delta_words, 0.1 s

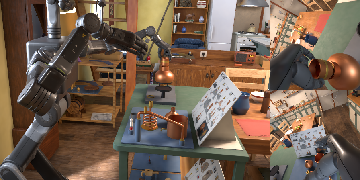R -8 163 1127, 27 52 81, 95 1 -32, 96, tips 15 -12 123, 21 106 124, 4 106 125, -13 107 122, -28 104 102. L 227 366 1938, 15 95 26, -90 2 45, 33, tips 15 -13 125, 15 -78 125, 7 -45 63, -10 -43 56, -22 -42 50. Base. Camera 609, 1 30 96, 100 -3 0

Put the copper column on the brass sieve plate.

R right 0 tipaway 0 L down 7 close 15t501481498i502518497m500500501r500501500l501501501 B500500500
